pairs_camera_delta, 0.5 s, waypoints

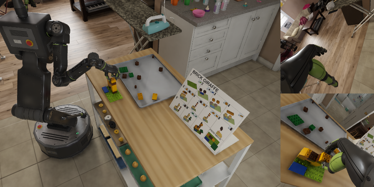R -185 -98 1479, 3 74 67, 90 -31 31, 26, tips 15 26 124, 24 66 125, 7 67 125, -10 43 56, -22 41 51. L -898 -696 1808, 0 73 69, -20 67 -71, 96, tips 15 12 123, 21 -106 124, 4 -106 125, -13 -107 122, -28 -104 102. Base. Camera 1070, 0 -73 -69

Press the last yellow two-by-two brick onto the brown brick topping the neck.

R: position x=+1 y=+9 z=+7 rotation rx=+1.5 ry=-1.0 rz=+0.3 grip=-15 thumb thumb_x=+4 thumb_y=+31 thumb_z=-12 index index_x=-2 index_y=-17 index_z=-6 middle middle_x=-1 middle_y=-15 middle_z=-6 ring ring_x=-1 ring_y=+0 ring_z=+1 little little_x=+1 little_y=-1 little_z=+1 | L: position x=-1 y=+0 z=+0 | base forward=+0 left=+0 turn_left=+0.0
